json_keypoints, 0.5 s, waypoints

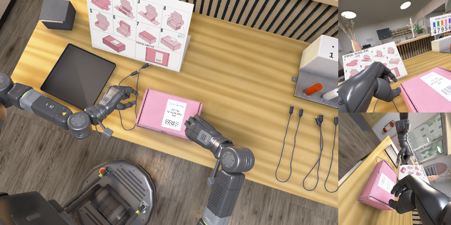R 563 -114 1018, 33 21 -92, -27 95 13, 13, tips 15 33 124, 21 61 125, 4 61 125, -13 61 122, -28 64 109. L 503 138 998, 54 -27 -80, -83 -33 -45, 7, tips 15 -31 124, 15 -63 125, 6 -44 75, -10 -40 66, -21 -39 60. Base. Camera 411 -133 1823, 16 16 -97, 67 -75 -1
{"right": {"points": [523.6, -140.0, 1128.4, 567.3, -130.2, 1015.9, 558.4, -98.4, 1020.1], "thumb": [14.9, 32.7, 124.3], "index": [20.9, 61.0, 125.2], "middle": [4.1, 61.0, 125.0], "ring": [-12.5, 61.4, 121.7], "little": [-27.6, 63.6, 109.4]}, "left": {"points": [438.5, 170.5, 1094.0, 492.0, 133.4, 992.3, 514.6, 142.4, 1004.5], "thumb": [15.3, -30.9, 124.2], "index": [15.3, -62.5, 125.4], "middle": [6.1, -43.8, 74.5], "ring": [-9.9, -40.1, 66.0], "little": [-21.5, -39.2, 59.6]}, "base": [0.0, 0.0, 0.000]}

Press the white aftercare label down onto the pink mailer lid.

{"right": {"points": [495.5, -62.3, 1070.0, 539.4, -52.3, 957.5, 530.4, -20.4, 961.8], "thumb": [15.0, 32.7, 124.3], "index": [21.2, 60.6, 125.2], "ring": [-12.5, 62.2, 121.7], "little": [-27.7, 63.5, 109.4]}, "left": {"points": [438.4, 171.0, 1094.0, 492.0, 133.8, 992.3, 514.6, 142.9, 1004.6], "thumb": [15.1, -30.3, 124.9], "index": [15.8, -62.4, 125.1], "middle": [6.0, -43.9, 74.7], "ring": [-10.0, -40.2, 65.7], "little": [-20.8, -39.4, 59.2]}, "base": [-0.1, 0.0, 0.000]}
